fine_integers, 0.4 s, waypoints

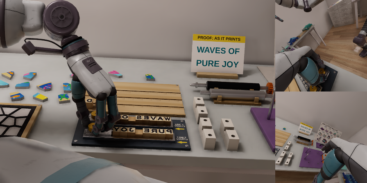R 773 -386 314, 0 0 -100, 100 0 0, 119, tips 21 -14 152, 30 130 154, 6 130 155. L 681 80 43, 1 0 -100, 23 97 0, 20, tips 22 -34 153, 34 -74 155, 9 -76 155. Camera 26 -273 502, 84 32 -45, 37 -93 5
77337,-38571,31375,22206,22216,10,11900,2127,-1361,15190,2995,12958,15361,573,13026,15451,68097,7978,4269,3623,31087,-17,2020,2152,-3421,15318,3371,-7367,15479,941,-7594,15505

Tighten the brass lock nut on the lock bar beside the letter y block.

77387,-38570,31324,22208,22216,13,11900,2125,-1353,15192,2996,12954,15362,572,13023,15453,68117,8013,4172,3606,31097,5,54,2291,-5739,14686,3174,-6350,15112,817,-6398,14981
